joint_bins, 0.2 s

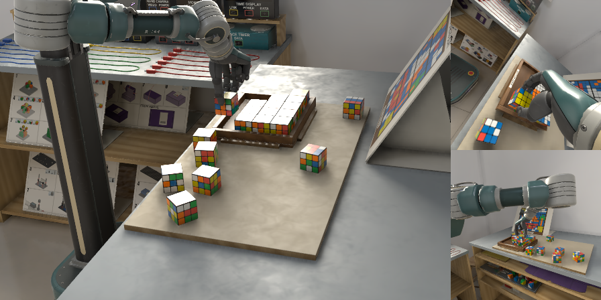R joints 98 64 -108 114 117 -52 -51, 431 -133 113, 0 -1 -100, 1 100 -1, 38, tips 15 20 124, 24 73 126, 7 73 125, -10 43 56, -22 42 51. Torso joints 637. Base. Camera 942 -1361 657, -35 82 -46, 93 36 -6

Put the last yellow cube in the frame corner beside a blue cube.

127 127 129 127 129 126 123 61 128 128 128 128 128 128 128 128 128 128 128 128 128 128 128 128 128 128 128
